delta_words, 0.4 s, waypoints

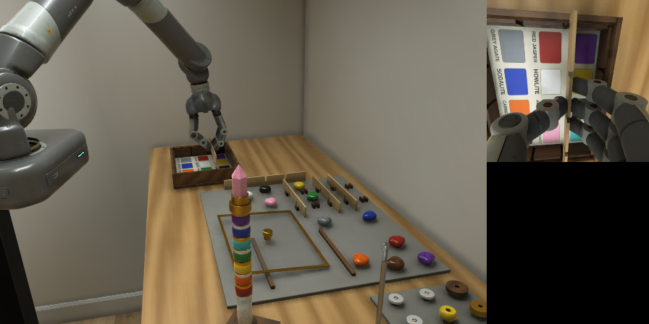R -123 400 1275, 11 99 2, 98 -12 18, 0, tips 0 -11 175, 30 10 177, 0 10 177, -30 10 177. Base. Camera 486, -1 35 94, 100 3 0

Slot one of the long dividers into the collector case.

R left 1 down 16 near 4 ccw 1t500521489i500488495m500488495r500488495 B500500500
